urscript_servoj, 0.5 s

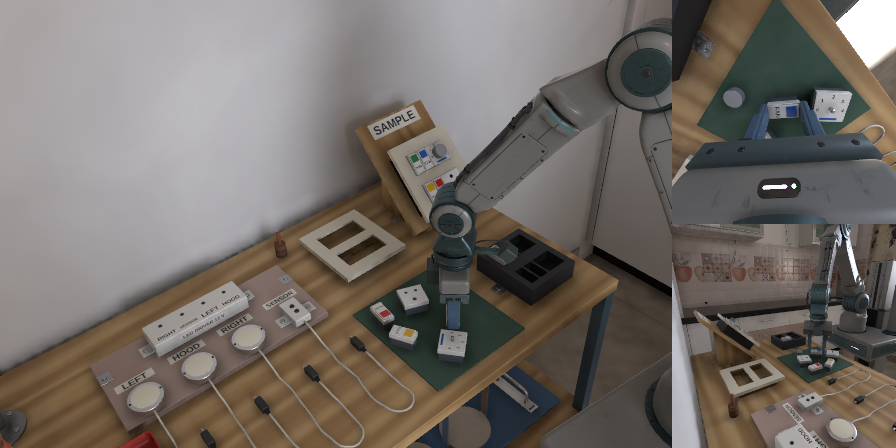R joints 0 25 28 123 -19 37 -11, 435 167 38, -1 0 -100, -79 61 1, 44. Torso joints 461. Base. Camera -208 698 886, 71 -35 -61, -51 -86 -9
servoj([0.0001, 0.4385, 0.4922, 2.1401, -0.3349, 0.6434, -0.1888])
rq_move(154)
set_torso([0.461])
set_base([0.000, 0.000, 0.0000])

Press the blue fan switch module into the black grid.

servoj([0.0481, 0.3036, 0.4839, 2.0957, -0.1916, 0.7893, -0.0767])
rq_move(179)
set_base([0.000, 0.000, -0.0004])
